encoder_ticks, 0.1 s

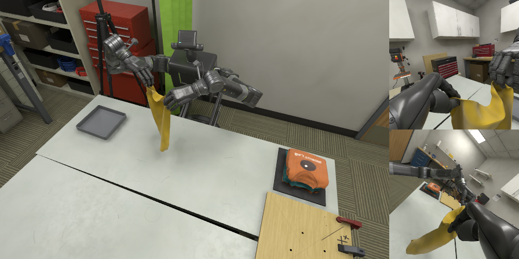R joints 127 30 -57 73 119 -82 -18, 542 -58 398, 8 34 -94, 21 91 34, 0, tips 10 60 116, 20 40 122, 4 72 125, -13 72 122, -28 74 109. L joints 125 39 -69 77 110 -55 23, 634 78 390, 7 -66 -75, -82 38 -42, 0, tips 15 -40 125, 22 -50 126, 7 -48 126, -13 -47 121, -28 -49 109. Torso joints 105. Base. Camera 1309 436 1026, -65 -22 -73, -34 94 2
3490,2389,1402,2873,3397,1117,1838,0,10,60,116,20,40,122,4,72,125,-13,72,122,-28,74,109,3476,2486,1266,2922,3301,1417,2310,0,15,-40,125,22,-50,126,7,-48,126,-13,-47,121,-28,-49,109,105,0,0,2048

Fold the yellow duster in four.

3490,2389,1402,2873,3397,1117,1838,0,19,72,109,18,30,116,4,71,125,-13,71,122,-28,73,109,3476,2486,1265,2922,3301,1416,2310,0,19,-74,109,19,-31,117,5,-38,121,-13,-48,122,-28,-49,109,105,0,0,2048
